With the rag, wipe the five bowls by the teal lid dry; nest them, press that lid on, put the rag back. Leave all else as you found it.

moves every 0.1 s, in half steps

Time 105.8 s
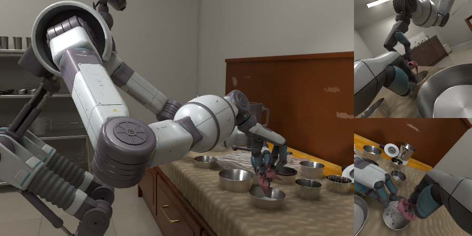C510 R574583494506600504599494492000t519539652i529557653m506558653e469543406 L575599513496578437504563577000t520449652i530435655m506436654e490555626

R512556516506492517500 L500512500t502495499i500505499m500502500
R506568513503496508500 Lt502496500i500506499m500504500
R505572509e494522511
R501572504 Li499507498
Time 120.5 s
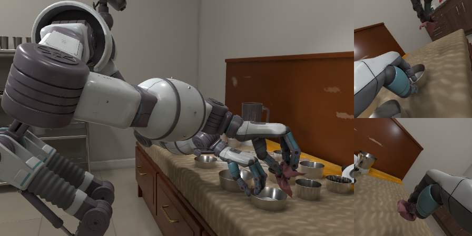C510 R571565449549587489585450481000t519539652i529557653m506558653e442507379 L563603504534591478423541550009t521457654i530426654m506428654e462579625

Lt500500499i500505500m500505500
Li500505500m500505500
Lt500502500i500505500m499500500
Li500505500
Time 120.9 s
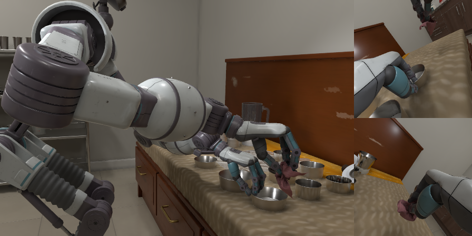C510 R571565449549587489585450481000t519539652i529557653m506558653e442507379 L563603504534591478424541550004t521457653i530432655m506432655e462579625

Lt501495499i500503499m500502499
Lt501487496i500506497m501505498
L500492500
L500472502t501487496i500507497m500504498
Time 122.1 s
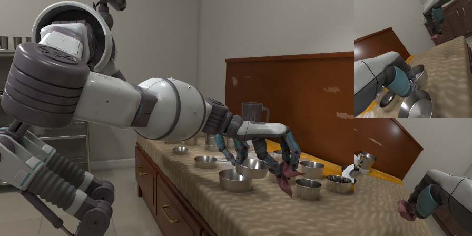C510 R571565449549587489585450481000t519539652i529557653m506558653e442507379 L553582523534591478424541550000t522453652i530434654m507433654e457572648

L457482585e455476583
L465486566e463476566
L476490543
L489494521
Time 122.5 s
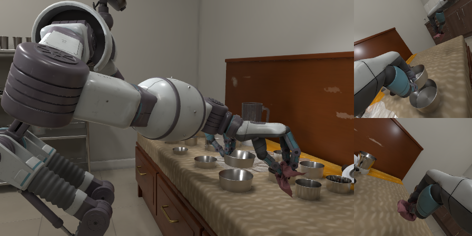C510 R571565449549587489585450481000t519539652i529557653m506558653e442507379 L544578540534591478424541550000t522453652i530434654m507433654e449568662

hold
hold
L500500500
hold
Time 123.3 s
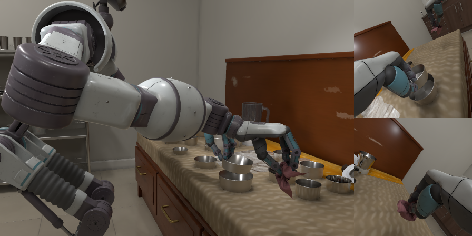C510 R571565449549587489585450481000t519539652i529557653m506558653e442507379 L543583541528594482421533551000t522453652i530434654m507433654e451567662

L500546500514500520500
L502540500514500520500i499515493m500509495
L502532498512500518500
L502528500
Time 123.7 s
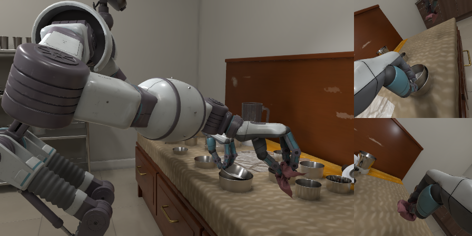C510 R571565449549587489585450481000t519539652i529557653m506558653e442507379 L543593541513599492417516554000t522453652i530434654m507433654e457566659

L500518500501500504500
hold
L500500500500500500500
hold
Lt502478492i500514494
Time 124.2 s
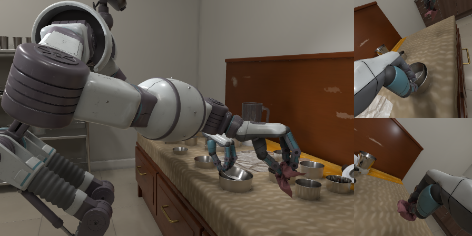C510 R571565449549587489585450481000t519539652i529557653m506558653e442507379 L543595541512599492417515554000t522453652i530434654m506434654e457566658

Lt501489496i500507497m500504498
Lt500500499i499500500m500500501
Lt500501500i499499500m500499500
hold
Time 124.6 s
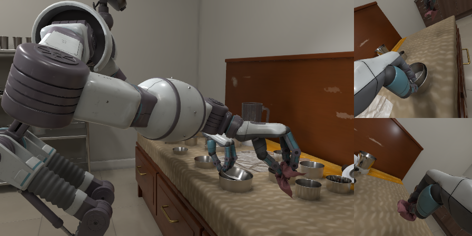C510 R571565449549587489585450481000t519539652i529557653m506558653e442507379 L543595541512599492417515554002t522455652i529433654m506433654e457566658

Lt501500500i500499500m500499499
Lt500501500i500499500m500498500
Lt500503500i500496500m500496500
Lt500504500
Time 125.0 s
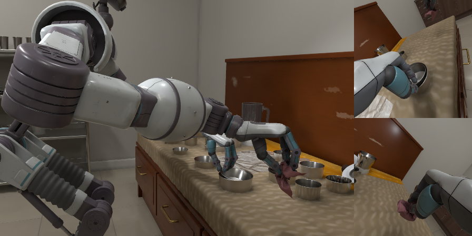C510 R571565449549587489585450481000t519539652i529557653m506558653e442507379 L543595541512599492417515554005t522457653i529431654m506430654e457566658

Lt500503500i500496500m500496500
Lt500501500i500496500m500497500
L500488500m500497500e507492505
L499468504i500498501e513486508
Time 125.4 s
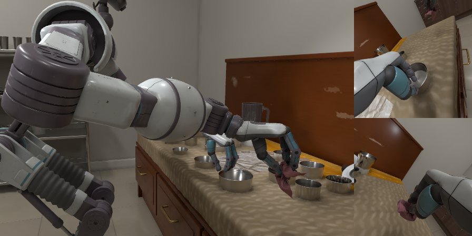C510 R571565449549587489585450481000t519539652i529557653m506558653e442507379 L543594541512599492417515554013t522459653i529426654m506426654e458566658

L493450519501496496500i500499501e502484518
L483446540499492494500e481486534
L472456563495488491500e453490552
L463478582496484487500e425494565
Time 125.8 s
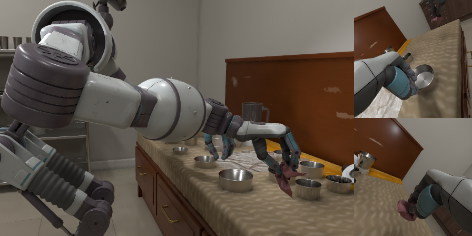C510 R571565449549587489585450481000t519539652i529557653m506558653e442507379 L540584549517598491415519549014t522459653i529425655m506425654e454563665

L460492592496480485500e406492571
L460496594494480485500
L460498594494482485500t500500501
L458500593496482485500m499500501
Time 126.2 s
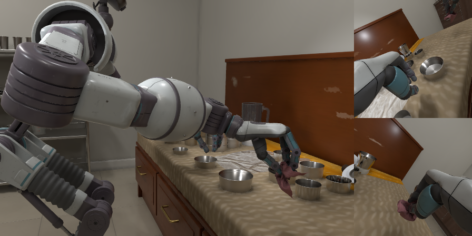C510 R571565449549587489585450481000t519539652i529557653m506558653e442507379 L532582569529595490412530536014t522459653i529425655m506425654e432560680

L459498596496480485500e393466561
L459498596496480485500e396456559
L460498592496482485500
R500500500500502500500 L461500586496482487500
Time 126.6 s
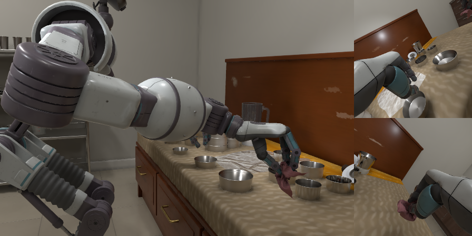C510 R571565449549587489585450481000t519539652i529557653m506558653e442507379 L525581586538592491411539524014t522459654i529425655m505425655e410552693

L468500573497484490500
L477500553497488492500
L488500533499494494500
hold
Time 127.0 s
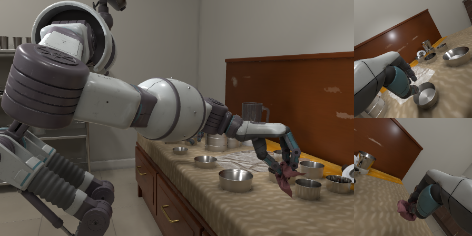C510 R571565449549587489584450481000t519539652i529557653m506558653e442508379 L519580601546588492413547514014t522459654i529425655m505425655e396544698

hold
hold
hold
L500518500500498502500
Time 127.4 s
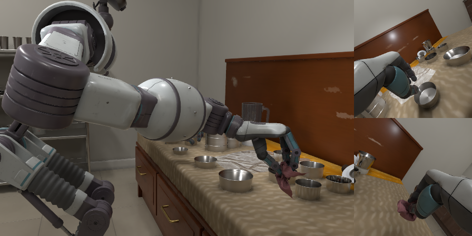C510 R571565449549587489584450481000t519539652i529557653m506558653e442508379 L519581601546588492413547514014t522459654i529425655m505425655e396544698

L500538500501498506500e504508497
L500560500501500508500
L502570500501500508500
L500574500501500508500
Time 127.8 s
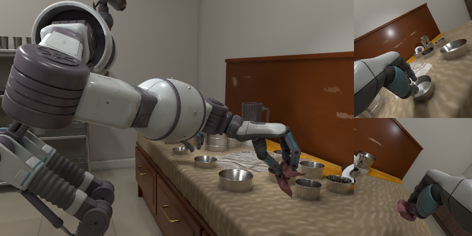C510 R571565449549587489584450481000t519539652i529557653m506558653e442508379 L519592601542591493411543514014t522459654i529425655m505425655e396548696

L500564500
L500548500
L498534500
L498518500
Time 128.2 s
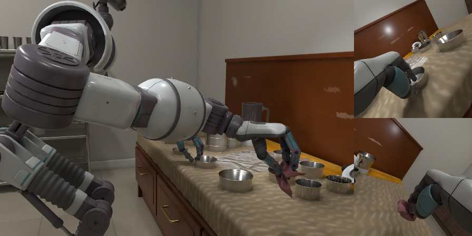C510 R571565449549587489584450481000t519539652i529557653m506558653e442508379 L519603601540591494410541514014t522459654i529425655m505425655e394552693

hold
hold
hold
Lt500495500i500504500m500504500
Lt500494500i500506500m500506500
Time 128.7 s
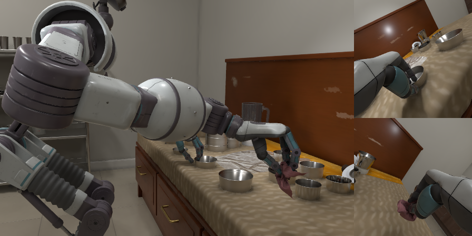C510 R571565449549587489584450481000t519539652i529557653m506558653e442508379 L518604601540591494410541514010t522457654i529427655m505427655e394553692

Lt500494500i500506500m500506500
Lt500494500i500506500m500506500
Lt500498499m500502499
Lt500491497i500506498m501504498
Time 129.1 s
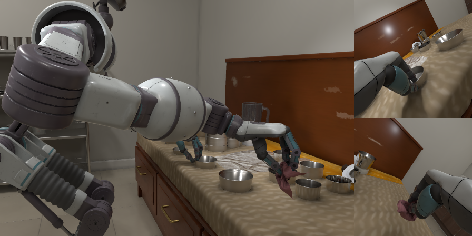C510 R571565449549587489584450481000t519539652i529557653m506558653e442508379 L518604601540591494410541514002t522454654i529432656m505431655e394553692

Lt501482493i500511495m501506496
Lt503474490i500515493m501508496
L502488500t502478491i500513494
L502464498t502481493i499511495m500506497e516482514
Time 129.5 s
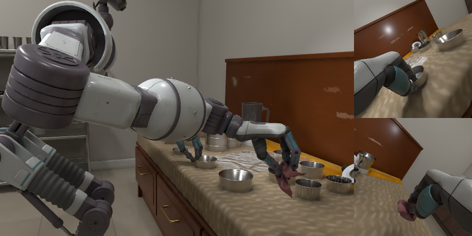C510 R571565449549587489584450481000t519539652i529557653m506558653e442508379 L519603601540591494410541514000t522452653i531433654m506431654e394552693

L506442489500502500500
L512430473500506500500t502481493i499513495m500507497
L520436452500510500500t502478491i500515494m501508496
L531450431500514500500t503475490i500516493m501509496
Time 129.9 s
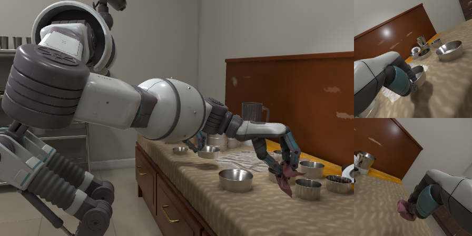C510 R571565449549587488584450481000t519539652i529557653m506558653e442508379 L522589593540591492411541519000t522451653i531433654m506431654e402551694

L537464414500518500500t503474489i499517492e581538466
L540476406500520500500e588540459
L543482403500520500500e589538453
L543484401498520500500e587534449
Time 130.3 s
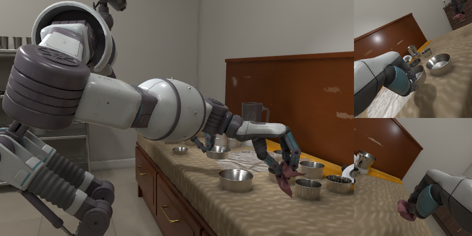C510 R571565449549587488584450481000t519539652i529557653m506558653e442508379 L530584573538591487414540531000t522451653i531433654m506431655e420559685

L543484403498520500500
R500500500502498500500 L543484403498522500500
L543484405498520500500
R500500498 L540484408500518500500e586510447
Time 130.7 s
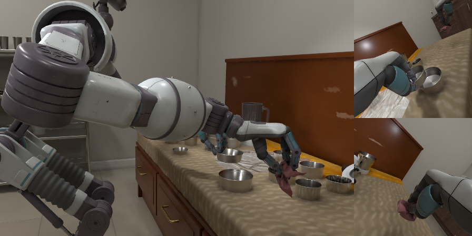C510 R571565449548587489585450481000t519539652i529557653m506558653e442507379 L539581552536592481419540543000t522451653i531433654m506431655e438565673

L535488420500516500500e574502455
L528490441498514500500
L515494464
L506496485498504500500
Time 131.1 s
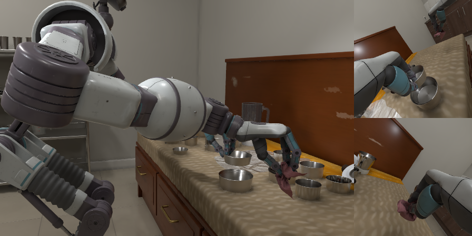C510 R571565449549587489585450481000t519539652i529557653m506558653e442507379 L544579541534592478423540550000t522451653i531433654m506431655e451565665

hold
hold
hold
hold
L500514500505500507500
